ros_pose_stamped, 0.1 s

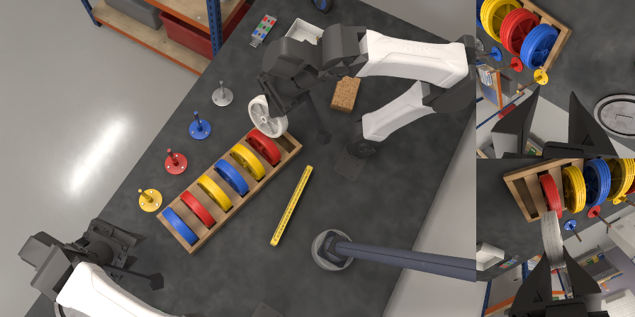R 282 -175 1019, 47 9 -88, 24 95 22, 25. L 392 247 951, 10 -42 -90, -6 90 -42, 52. Camera 161 186 1779, 17 -27 -95, -85 -52 -1
right_pose: {position: {x: 0.2817, y: -0.1746, z: 1.0186}, orientation: {x: 0.142, y: 0.959, z: 0.079, w: 0.232}}
right_gripper: {position: 0.0246}
left_pose: {position: {x: 0.3923, y: 0.2467, z: 0.9507}, orientation: {x: -0.040, y: 0.975, z: -0.215, w: 0.045}}
left_gripper: {position: 0.0520}

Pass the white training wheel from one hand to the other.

right_pose: {position: {x: 0.2956, y: -0.1616, z: 1.0121}, orientation: {x: 0.156, y: 0.951, z: 0.140, w: 0.227}}
right_gripper: {position: 0.0142}
left_pose: {position: {x: 0.3902, y: 0.2325, z: 0.9553}, orientation: {x: -0.057, y: 0.959, z: -0.272, w: 0.056}}
left_gripper: {position: 0.0522}
